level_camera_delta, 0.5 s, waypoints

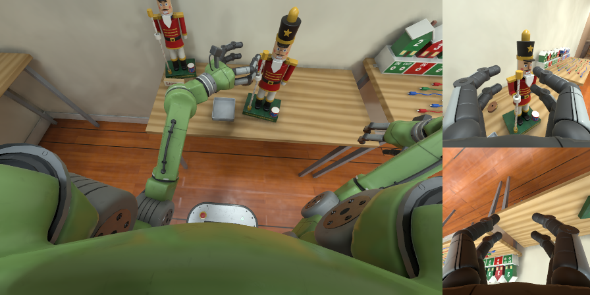R 498 467 242, 20 92 34, -86 0 50, 54, tips 18 -35 147, 18 35 147, -18 35 147, -18 -35 147. L 77 335 462, 73 -1 69, 69 2 -73, 54, tips 18 35 146, 18 -35 147, -18 -35 147, -18 35 146. Base. Camera 681, 0 90 43, 100 0 0

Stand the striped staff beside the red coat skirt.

R500500500500500500501t500500500i500500500m500500500r500500500 L472431478500500500501t500500500i500499500m500499500r500501500 B500500500
